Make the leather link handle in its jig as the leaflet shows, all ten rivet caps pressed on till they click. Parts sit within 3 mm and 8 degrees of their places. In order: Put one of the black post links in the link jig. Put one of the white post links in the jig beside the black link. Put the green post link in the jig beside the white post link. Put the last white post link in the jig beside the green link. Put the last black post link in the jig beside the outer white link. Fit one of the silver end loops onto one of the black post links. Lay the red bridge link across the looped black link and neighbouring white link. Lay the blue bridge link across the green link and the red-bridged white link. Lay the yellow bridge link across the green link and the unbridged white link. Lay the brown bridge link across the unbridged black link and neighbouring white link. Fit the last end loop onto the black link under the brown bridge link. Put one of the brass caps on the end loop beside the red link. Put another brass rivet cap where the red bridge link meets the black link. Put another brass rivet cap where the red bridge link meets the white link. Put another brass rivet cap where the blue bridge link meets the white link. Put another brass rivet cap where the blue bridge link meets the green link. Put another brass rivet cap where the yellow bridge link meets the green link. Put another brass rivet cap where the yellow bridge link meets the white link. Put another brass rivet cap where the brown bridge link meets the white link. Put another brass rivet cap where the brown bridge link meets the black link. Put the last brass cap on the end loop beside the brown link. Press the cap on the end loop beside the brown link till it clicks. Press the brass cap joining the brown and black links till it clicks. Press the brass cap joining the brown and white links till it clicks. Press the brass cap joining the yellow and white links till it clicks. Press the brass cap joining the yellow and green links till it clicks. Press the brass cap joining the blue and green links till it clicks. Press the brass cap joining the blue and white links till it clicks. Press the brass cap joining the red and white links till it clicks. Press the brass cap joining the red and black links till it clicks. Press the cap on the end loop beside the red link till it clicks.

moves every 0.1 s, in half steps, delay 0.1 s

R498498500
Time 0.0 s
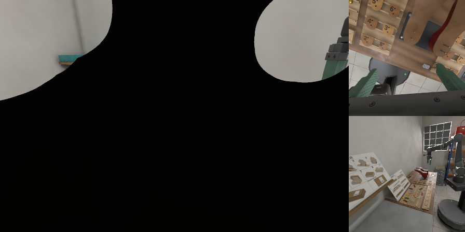C520 R571524313500600500599500485110e507432255

B502504500
B506513500
B513525500
B519537500
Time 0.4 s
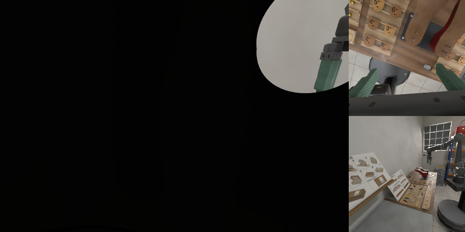C520 R568523315500600500599500485110e505432256

R495500503 B523547500
B526553499
B527555499
B527554500
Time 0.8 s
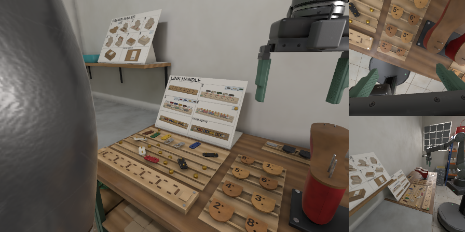C520 R546523330500600500599500485110e482432272

B524550500
B521543500
B516533500
B511521500
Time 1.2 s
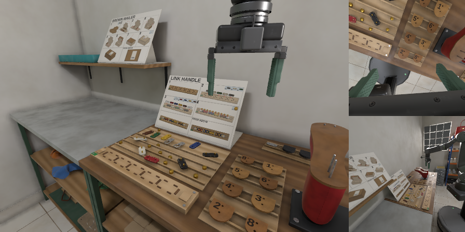C520 R530523342500600500599500485110e468432282

hold
hold
hold
hold
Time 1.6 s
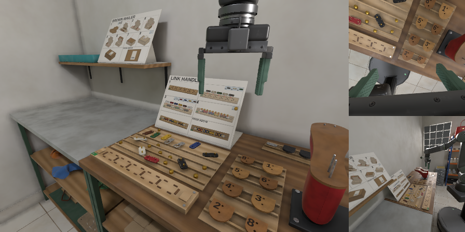C520 R528523343500600500599500485110e464432285

hold
hold
hold
hold
R502534527500500500460
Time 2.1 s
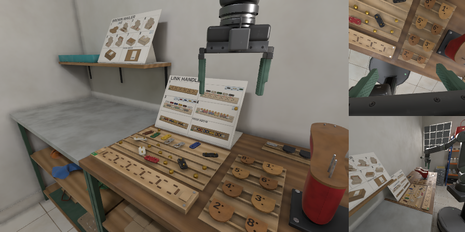C520 R528524344500600500599500485110e464432285

R503568556500498500460
R504584571500498500460
R504582569500498500460
R504580567500498498464
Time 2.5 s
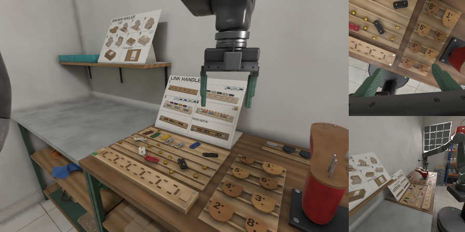C520 R528537355500600499599500486072e471437300

R505580565502498499500
R505580565502496500500
R505582565
R504582567
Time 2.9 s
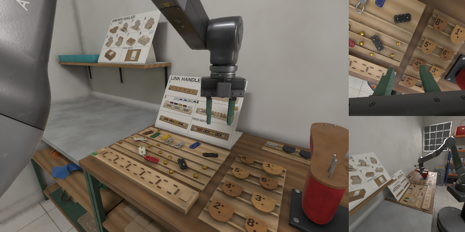C520 R530555370499600499599500488047e478447316

R503578564502498499500
R501566554
R502550542500498498500
R501528523
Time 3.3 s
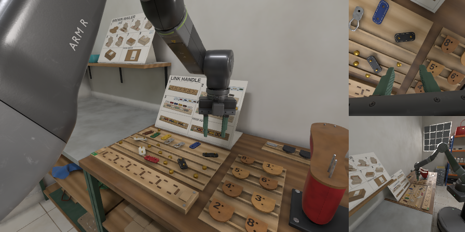C520 R530570381500600500599500489047e481455326

hold
R499496498502500500500
R499496498
hold
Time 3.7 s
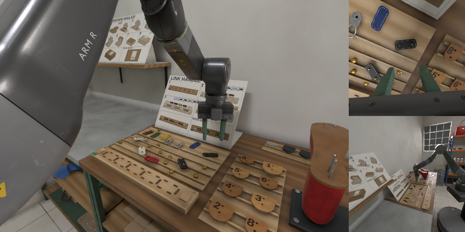C520 R530573385500600500599500489047e482458329

hold
hold
hold
R497496497
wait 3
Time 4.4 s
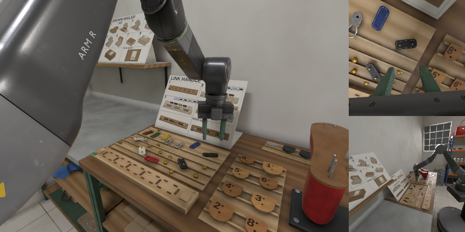C520 R530573384500600500599500489047e482457329

R502538519
R505574538500498500500
R504582542
R503560532
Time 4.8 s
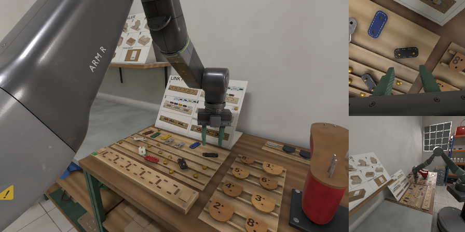C520 R531585391500600500600500490047e485466337

R500530516
hold
R498498500
hold
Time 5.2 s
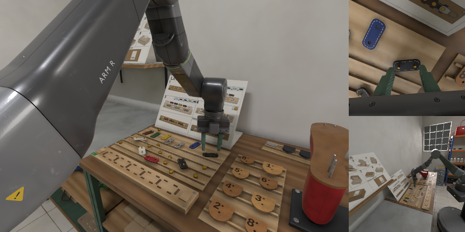C520 R531589393500600500600500490047e486470340

hold
hold
R499516498
R499532498500500500483
R499526498
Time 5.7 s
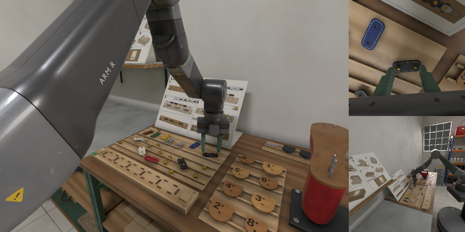C520 R531593393500600500600500490047e487472341

hold
hold
hold
R498498500
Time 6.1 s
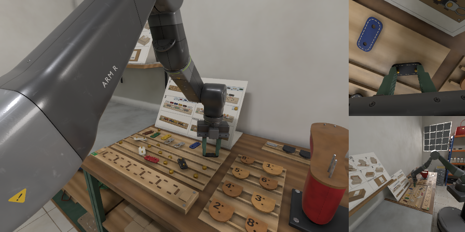C520 R531594393500600500600500490038e487472342

hold
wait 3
R498474500
R492450498
R457444498500504498500
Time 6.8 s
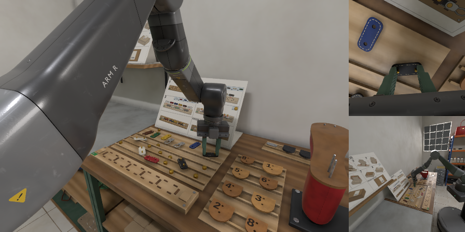C520 R531593393500600500600500490038e487471341

R421458495500510498500
R398474496500514498500
R394486495500516498500
R394490495500516498500
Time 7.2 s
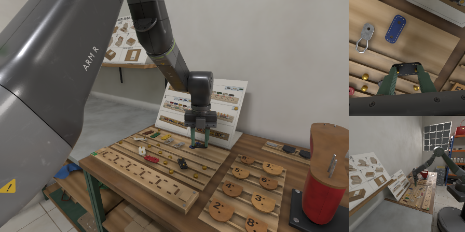C520 R515583392501600500598499482038e474460336

R394492495502516499500
R392494495502518499500
R392496495502518499500
R394496497502516499500
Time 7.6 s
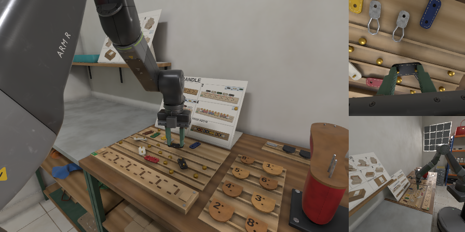C520 R492582391503600501595497470038e460455334

R394500495502516499500
R394502495500518498500
R394504495502518499500
R396504496502516499500
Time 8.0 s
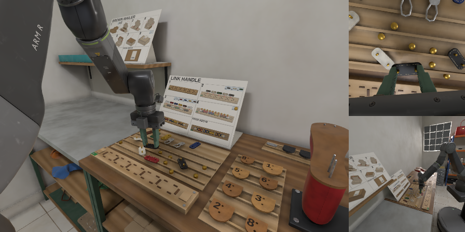C520 R469583390506600502591496458038e447453332

R396504496502516499500
R394506495502518499500
R398510496502516499500
R417520496502514499500
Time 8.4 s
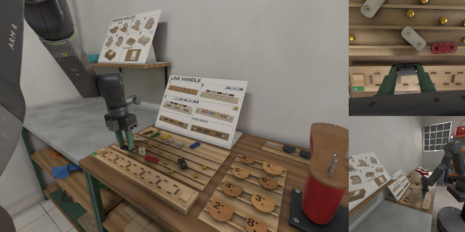C520 R449584389508600503585495448038e437452331

R441528496502512500500
R470520497
R490506498
hold
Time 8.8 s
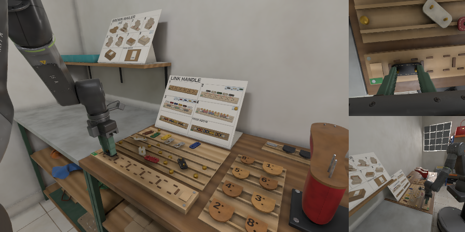C520 R436588389509600503581495441038e429455333

hold
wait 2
R502498499
R504498499
hold
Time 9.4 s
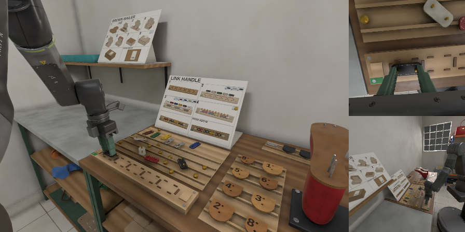C520 R436589389508600503581495441038e429455333

hold
hold
R503508497
R503514497
R499512498
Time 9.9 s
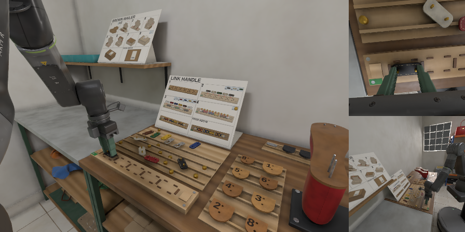C520 R436590389508600503581495441038e429455333

hold
R499502498498500510500
R502504499494500517500
R502504499495500513500
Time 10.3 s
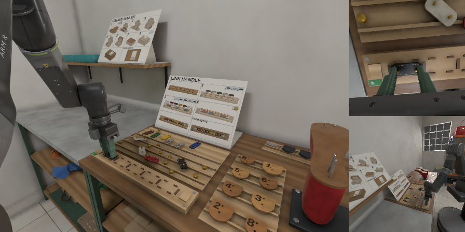C520 R436591389502600501581499441038e431457335

hold
hold
R500500498500500500510
R500500498500500502508
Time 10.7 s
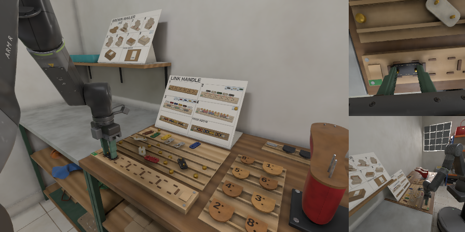C520 R436591389500600501581500441038e431457335

hold
R500500498500500500500
hold
hold
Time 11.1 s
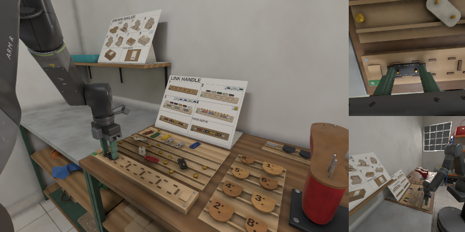C520 R436592389500600500581500441046e432457336

hold
hold
R500474498
R506452499500502500500
R533458508500516500500
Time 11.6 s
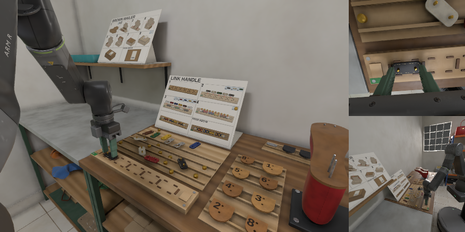C520 R436587389500600500581500441046e433454333

R561482519500532500500
R576496525500546500500
R576498525500554500500
R575500522500558500500
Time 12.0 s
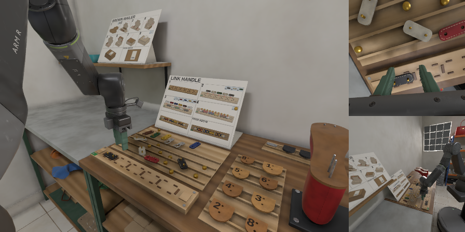C520 R449584394500600500563500422046e438455334

R572506524500556500500
R561516519500548500500
R544522513500538498500
R521516505500522498500
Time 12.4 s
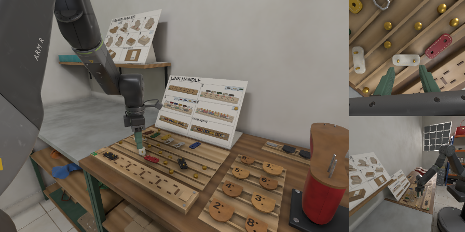C520 R464588399500600500526500404046e448459340

R506504499
R500498498
hold
R500502498
R498516500
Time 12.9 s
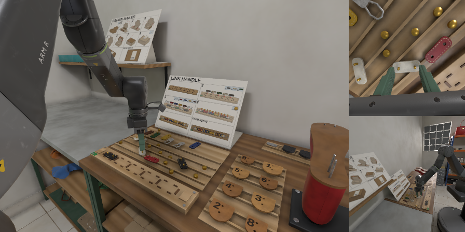C520 R465588399500600500523500403046e448460340

R498528500
R498522500
R499506498502500500500
hold
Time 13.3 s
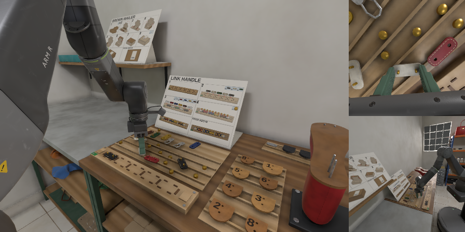C520 R464593399500600500523500403046e448462343

R500498498500500500484
hold
hold
hold
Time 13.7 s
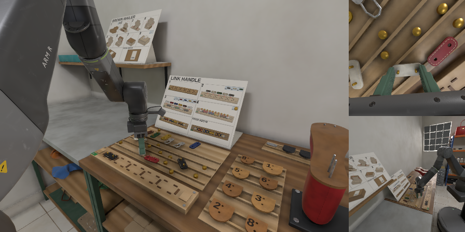C520 R464593399500600500523500403042e448462343

hold
hold
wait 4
R500472498
R499450496500498500500
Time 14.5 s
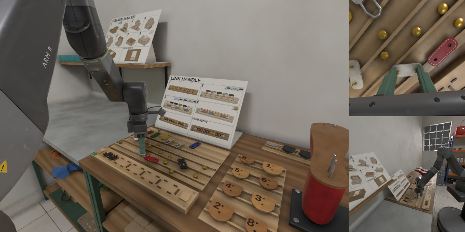C520 R464592399500600500523500403038e448462343

R488456481502484499500
R475478465501468496500
R466490453501454494500
R460494445502446492500
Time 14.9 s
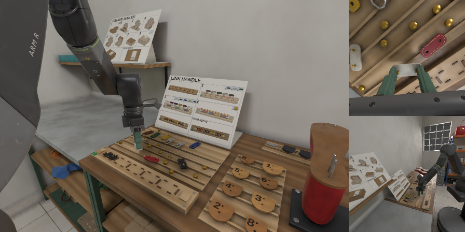C520 R460585393503600501543500410038e445455335

R459502441500442492500
R460510443498444491500
R468518453499452494500
R475522465499462496500
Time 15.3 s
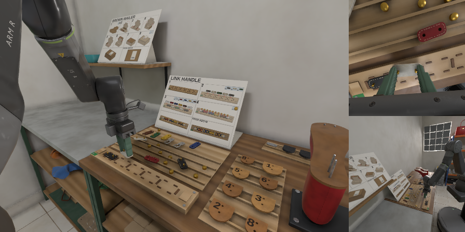C520 R452586382507600503572497431038e440451330

R488514481499478498500
R496504493
hold
hold
hold
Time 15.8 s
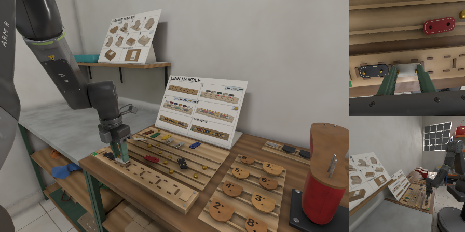C520 R450589379509600504581495442038e437451330

R502508499
R502516499
R500512498
R497502497
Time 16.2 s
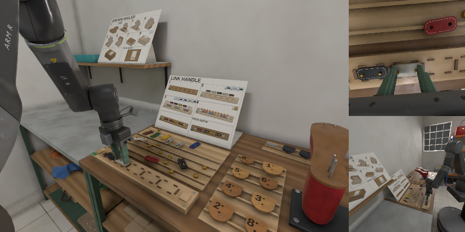C520 R450591379508600504581495442038e437453331

R499502498498500508500
R500504500494500517500
R502504500495500513500
hold
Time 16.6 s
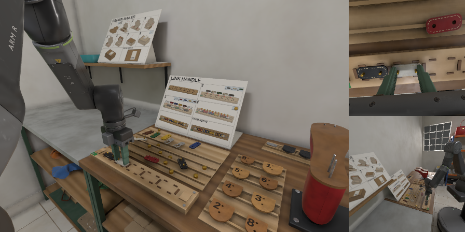C520 R450592379501600500581500442038e439453333

R500500498500500500500
hold
R500500498500500500510
R500500498500500500508
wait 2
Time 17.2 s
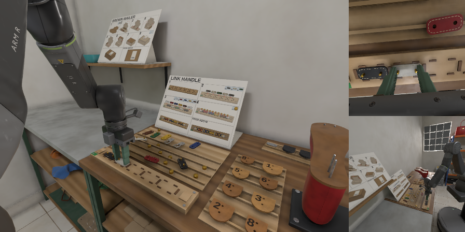C520 R450592379500600500581500441038e439454333

R500500498
hold
hold
hold
R500474498
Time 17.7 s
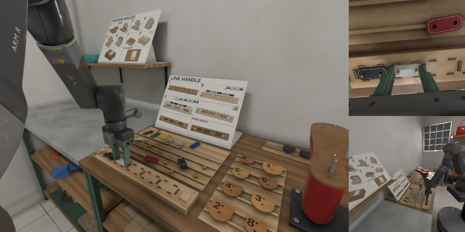C520 R450592379501600500581500441046e439454333

R503452505500504500500
R518456537500520500500
R533476576500542500500
R541490596500562500500
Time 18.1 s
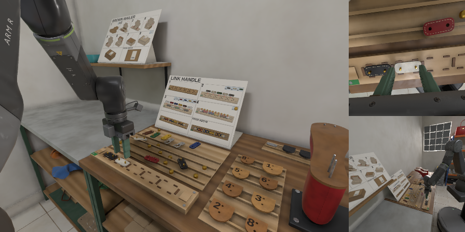C520 R451585382501600500577500437046e441451330

R542492599502574500500
R543494597502578500500
R543496595502578500500
R543500597500580500500
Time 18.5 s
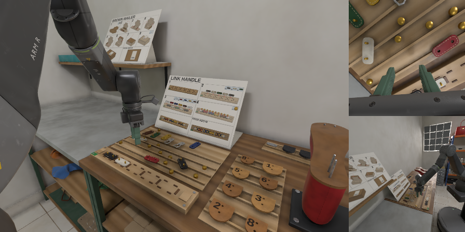C520 R461583406500600500530500404046e447462342

R541504596500580500500
R541510594502580500500
R540514590502576500500
R534524574502566500500
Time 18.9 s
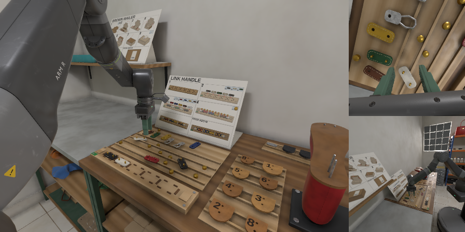C520 R470585427500600500471499404046e451476354

R522530555502552499500
R512520528502528499500
hold
R500498498500500500500
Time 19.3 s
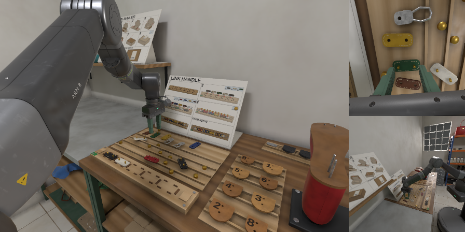C520 R474590437500600500444500417046e453485359

R499498498500500500500
hold
R500502498
R500518500
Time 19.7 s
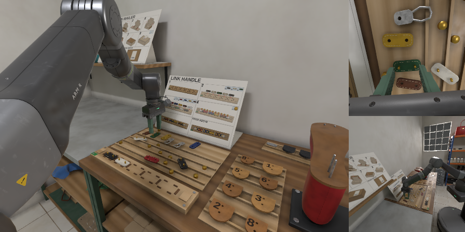C520 R474590437500600500443500418046e453485359

R498532500
R498524500
hold
hold
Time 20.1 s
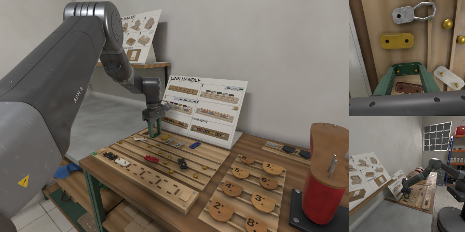C520 R473594438500600500443500418046e453488361

R499498498500500500484
hold
hold
hold
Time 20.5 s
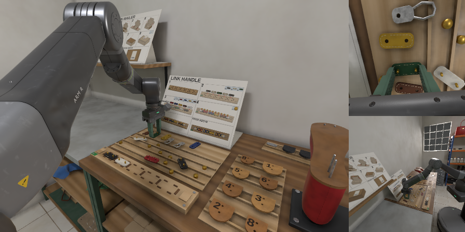C520 R473594438500600500443500418046e453488361

hold
hold
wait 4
R500474498
R500450492500498500500
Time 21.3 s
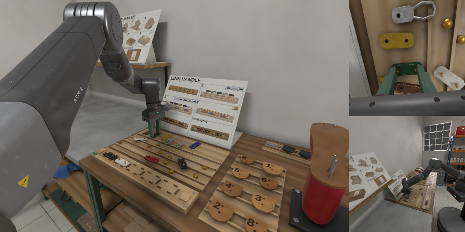C520 R473593438500600500443500418038e453487360

R495444460502482499500
R489458425500464498500
R486474406500448498500
R485486400499438496500
